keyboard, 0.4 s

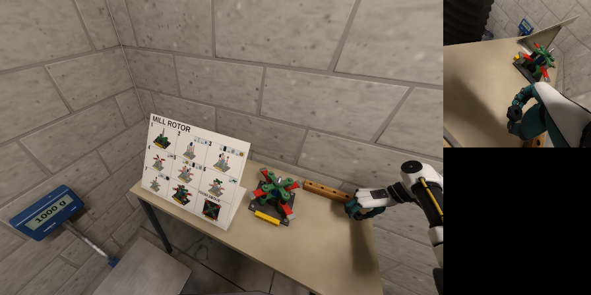R 507 617 329, 1 100 1, -97 1 23, 30, tips 15 23 124, 24 68 125, 6 68 125, -10 43 56, -22 42 51. Base. Camera 696, 0 65 76, 100 0 0

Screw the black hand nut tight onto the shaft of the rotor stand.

> a19 r14 w6 q8 x15
